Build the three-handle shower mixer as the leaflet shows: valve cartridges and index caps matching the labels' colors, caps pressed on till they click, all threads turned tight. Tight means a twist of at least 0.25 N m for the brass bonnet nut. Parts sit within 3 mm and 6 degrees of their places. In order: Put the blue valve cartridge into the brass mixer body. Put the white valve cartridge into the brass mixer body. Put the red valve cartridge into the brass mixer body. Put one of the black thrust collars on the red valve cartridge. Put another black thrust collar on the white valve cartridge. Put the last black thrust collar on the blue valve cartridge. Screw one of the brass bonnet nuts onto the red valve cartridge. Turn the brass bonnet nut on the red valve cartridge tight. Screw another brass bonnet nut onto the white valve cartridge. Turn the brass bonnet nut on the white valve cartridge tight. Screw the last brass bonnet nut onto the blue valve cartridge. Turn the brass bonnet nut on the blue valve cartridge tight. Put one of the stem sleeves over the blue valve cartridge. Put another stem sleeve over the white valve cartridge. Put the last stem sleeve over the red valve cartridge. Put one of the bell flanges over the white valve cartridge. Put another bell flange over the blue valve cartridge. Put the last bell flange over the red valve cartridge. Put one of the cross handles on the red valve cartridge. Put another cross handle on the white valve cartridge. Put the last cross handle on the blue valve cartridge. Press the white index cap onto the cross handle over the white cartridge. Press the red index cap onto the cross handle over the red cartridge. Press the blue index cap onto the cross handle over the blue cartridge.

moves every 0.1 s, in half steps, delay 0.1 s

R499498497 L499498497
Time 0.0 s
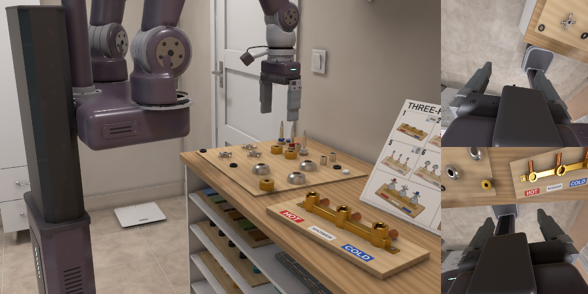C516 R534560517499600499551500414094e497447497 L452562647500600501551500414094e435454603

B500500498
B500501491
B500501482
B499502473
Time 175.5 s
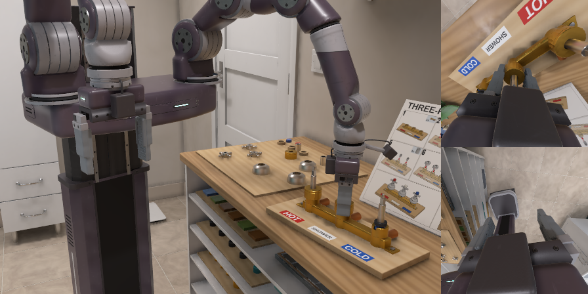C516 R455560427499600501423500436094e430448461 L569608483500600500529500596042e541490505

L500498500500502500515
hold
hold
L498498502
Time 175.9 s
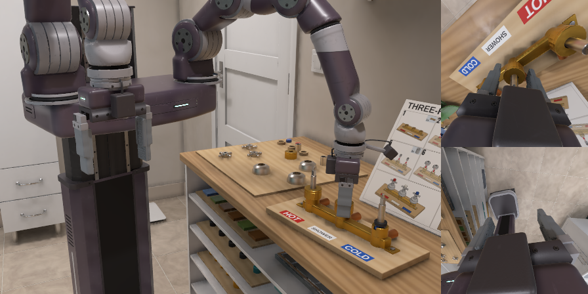C516 R455560427499600501423500436094e430448461 L569608483500600500529500596057e541491505

hold
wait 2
L498470502500492500500
L498440500500482500500
L498412500500474500500
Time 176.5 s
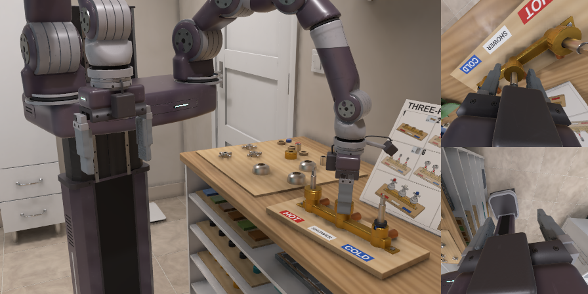C516 R455560427499600501423500436094e430448461 L569604483500600500526500597057e540489505

L497398506500468500500
L495410530500464500500
L494432558502462500500
L493462586502462502500
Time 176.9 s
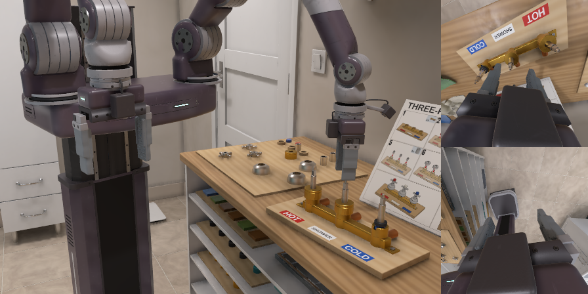C516 R455560427499600501423500436094e430448461 L568585487501600499502501600057e535474510

L491486606502462502500
L491500614500462500500
L488506617502462500500
Re500502500 L488510615502464500500e518488560
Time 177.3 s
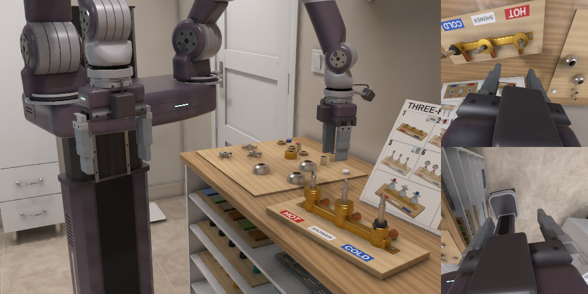C516 R455560427499600501423500436094e430448461 L567582509501600499475501597057e534466523

L488514615502464500500
L488520615502462500500
L489524613502462500500
L489524613502464500500
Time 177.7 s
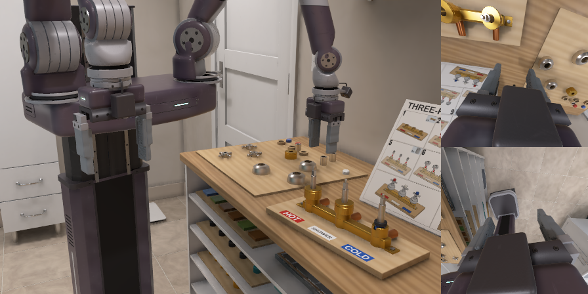C516 R455560427499600501423500436094e430448461 L566586533500600499450501586057e538465536

L487526613502464500500
L489526611502464500500
L491526612502462500500
L489526613502462500500
